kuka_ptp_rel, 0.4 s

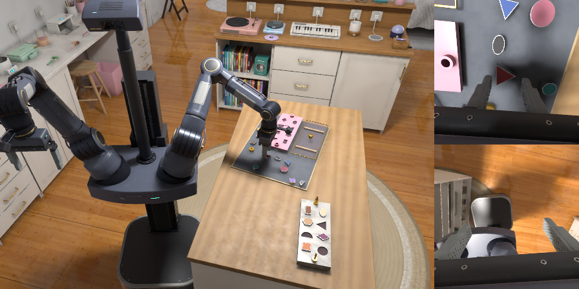R joints -12 10 14 67 -22 110 20, 395 -203 1284, 0 0 -100, 0 -100 0, 110. L joints -9 -54 -76 112 -63 72 10, -32 548 935, 0 0 -100, 90 -44 0, 44. Torso joints 532. Base. Camera 1144 317 1983, -76 1 -65, 2 100 -1

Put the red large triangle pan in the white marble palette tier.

L: PTP_REL {A1 -0.57, A2 -0.04, A3 -0.96, A4 0.11, A5 -0.45, A6 -0.69, A7 1.01}
